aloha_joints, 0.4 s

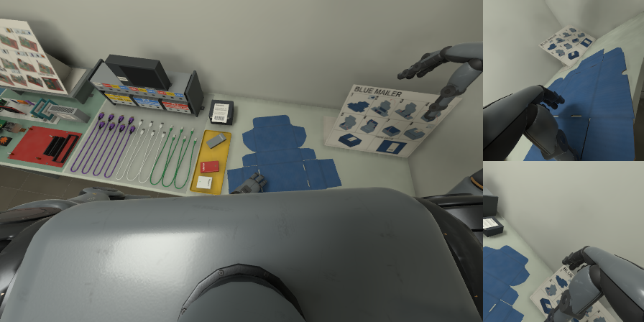R joints -2 43 55 125 -117 113 172, 366 -427 1280, 0 0 -100, 100 0 0, 96, tips 17 -13 122, 29 106 123, 6 107 125, -18 107 121. L joints 19 34 -101 94 -57 -42 101, 250 -72 830, 21 -22 -95, -66 69 -30, 96, tips 17 16 121, 29 -106 123, 6 -107 125, -18 -107 121. Torso joints 840. Base. Head -3 69. Camera 105 -3 1568, 36 -2 -93, -5 -100 0
[0.337, 0.600, -1.765, 1.648, -0.998, -0.739, 1.767, 1.00, 0.017, 0.016, 0.121, 0.029, -0.106, 0.123, 0.006, -0.107, 0.125, -0.018, -0.107, 0.121, -0.039, 0.744, 0.967, 2.174, -2.046, 1.967, 3.011, 1.00, 0.017, -0.013, 0.122, 0.029, 0.106, 0.123, 0.006, 0.107, 0.125, -0.018, 0.107, 0.121, 0.840, 0.000, 0.000, 0.000, -0.051, 1.199]

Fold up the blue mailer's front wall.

[0.361, 0.537, -1.736, 1.600, -0.943, -0.718, 1.734, 1.00, 0.017, 0.012, 0.122, 0.029, -0.106, 0.123, 0.006, -0.107, 0.125, -0.018, -0.107, 0.121, -0.039, 0.744, 0.967, 2.175, -2.045, 1.967, 3.011, 1.00, 0.017, -0.013, 0.122, 0.029, 0.106, 0.124, 0.006, 0.107, 0.125, -0.018, 0.107, 0.121, 0.840, 0.000, 0.000, 0.000, -0.052, 1.199]
